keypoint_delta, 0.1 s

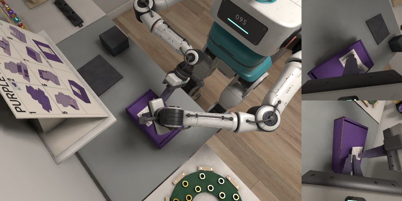R 32 864 372, -50 74 -44, -55 -67 -49, 6. L -27 874 325, -38 86 34, -26 -45 85, 0. Base. Camera 1767, 0 91 41, 100 0 0

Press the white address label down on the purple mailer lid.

R501499501503505503496495496 L500503500500500500500500500 B500500500
